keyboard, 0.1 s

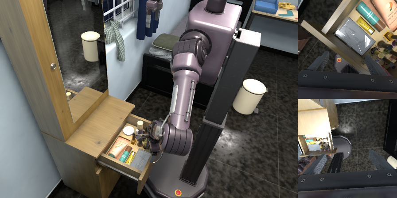R 60 488 1173, 0 100 0, 41 0 91, 110. L 86 1001 641, -11 99 -3, -20 1 98, 92. Base. Camera 1730, 6 68 73, 100 -8 0

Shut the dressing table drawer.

L> d11 f5 s10 e6 j1
